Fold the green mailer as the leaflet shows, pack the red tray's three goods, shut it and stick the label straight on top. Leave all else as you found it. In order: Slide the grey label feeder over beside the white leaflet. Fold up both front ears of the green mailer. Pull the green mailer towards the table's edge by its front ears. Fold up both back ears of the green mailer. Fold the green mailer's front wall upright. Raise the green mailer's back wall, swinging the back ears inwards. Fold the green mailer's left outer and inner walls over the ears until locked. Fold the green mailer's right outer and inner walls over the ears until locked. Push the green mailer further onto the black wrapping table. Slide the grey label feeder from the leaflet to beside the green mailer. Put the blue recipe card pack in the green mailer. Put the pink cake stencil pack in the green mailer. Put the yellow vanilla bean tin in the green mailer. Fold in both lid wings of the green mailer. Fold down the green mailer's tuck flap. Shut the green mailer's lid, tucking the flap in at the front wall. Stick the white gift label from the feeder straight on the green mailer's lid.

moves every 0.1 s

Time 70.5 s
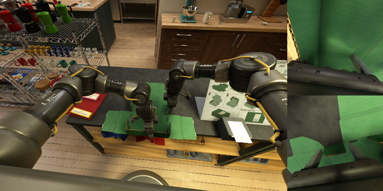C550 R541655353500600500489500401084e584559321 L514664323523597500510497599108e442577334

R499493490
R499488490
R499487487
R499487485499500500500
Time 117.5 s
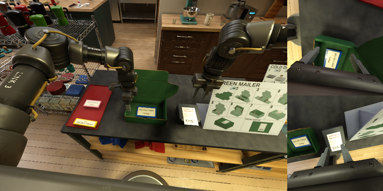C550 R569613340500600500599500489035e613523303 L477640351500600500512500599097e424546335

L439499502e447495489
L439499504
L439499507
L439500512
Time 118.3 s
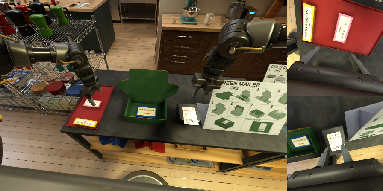C550 R569613340500600500599500489035e613522303 L426639362501600500513500599097e387543323

L458499517
L470500512501500501500
L481500507
L491500504
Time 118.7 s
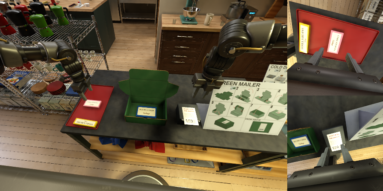C550 R569613340500600500599500489035e613522303 L412639367500600500513500599071e383544320

hold
hold
hold
hold
hold
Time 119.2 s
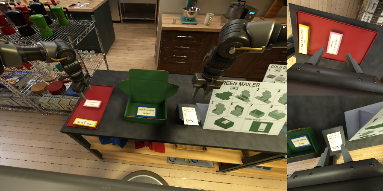C550 R569613340500600500599500489035e613522303 L411639368500600500513500599071e383544320

hold
L501499500
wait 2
L500500500
hold
L500507499500500500505
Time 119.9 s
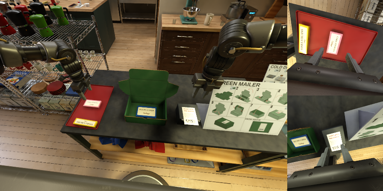C550 R569613340500600500599500489035e613522303 L412639368500600500513500599071e383544320

L501523498
L502537497
L501540498
L500537499500501500500
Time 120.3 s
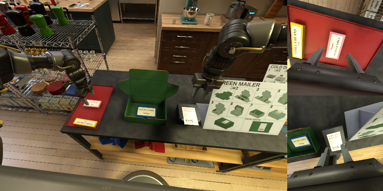C550 R569613340500600500599500489035e613522303 L412652367500600500513500599076e385552322

L500531499e507516504
L501523499
L501514500
L500508500
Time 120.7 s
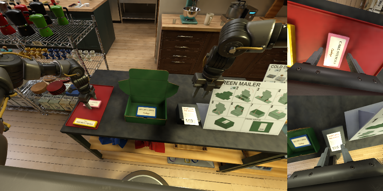C550 R569613340500600500599500489035e613522303 L412663367500600500514500599076e387558323

hold
hold
L500499500500500500460
L500499499500500500460
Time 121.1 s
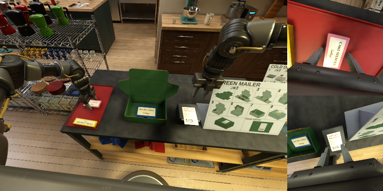C550 R569613340500600500599500489035e613522303 L412663367500600500514500599076e387558323

L500500499500500500460
L500500500500499500460
L500500500500500500490
L500500500500500500490
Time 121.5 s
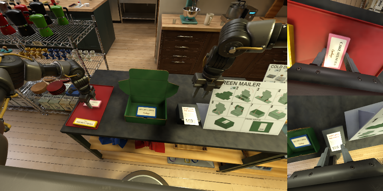C550 R569613340500600500599500489035e613522303 L412663367500600500513500599055e387558323

L500500500500500500490
L500500500500500500490
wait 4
L500475500
L501451499
L507442497
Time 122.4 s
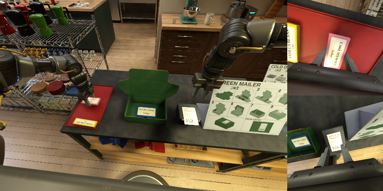C550 R569613340500600500599500489035e613522303 L412653367500600501513499599055e385552321

L517449492
L533467486e508477503
L547487481499499500500
L554498479
